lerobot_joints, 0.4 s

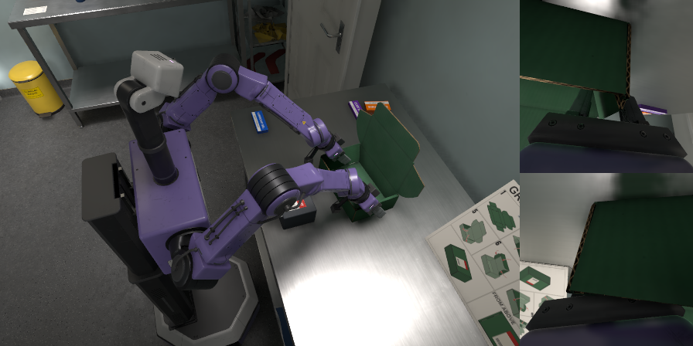R joints 139 -5 15 92 -56 -29 66, 656 -163 929, 60 -16 -78, -5 97 -24, 30. L joints 139 -5 25 91 -57 -31 83, 643 73 943, 62 2 -79, -5 100 -1, 46. Torso joints 677. Base. Camera 136 -602 1891, 17 58 -80, 95 -30 -2
{"right_j1.pos": 139.3, "right_j2.pos": -4.7, "right_j3.pos": 14.7, "right_j4.pos": 91.6, "right_j5.pos": -56.0, "right_j6.pos": -29.4, "right_j7.pos": 65.8, "right_grip.pos": 32, "left_j1.pos": 139.4, "left_j2.pos": -4.8, "left_j3.pos": 24.5, "left_j4.pos": 90.6, "left_j5.pos": -57.2, "left_j6.pos": -31.2, "left_j7.pos": 83.1, "left_grip.pos": 49, "t1.pos": 677.1, "forward.pos": 0.0, "left.pos": 0.0, "turn_left.pos": 0.0}

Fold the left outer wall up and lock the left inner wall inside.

{"right_j1.pos": 138.2, "right_j2.pos": -9.6, "right_j3.pos": 11.2, "right_j4.pos": 91.7, "right_j5.pos": -59.2, "right_j6.pos": -24.8, "right_j7.pos": 71.3, "right_grip.pos": 32, "left_j1.pos": 138.3, "left_j2.pos": -6.6, "left_j3.pos": 23.8, "left_j4.pos": 88.6, "left_j5.pos": -55.7, "left_j6.pos": -36.1, "left_j7.pos": 81.6, "left_grip.pos": 24, "t1.pos": 676.1, "forward.pos": 0.0, "left.pos": 0.0, "turn_left.pos": 0.0}
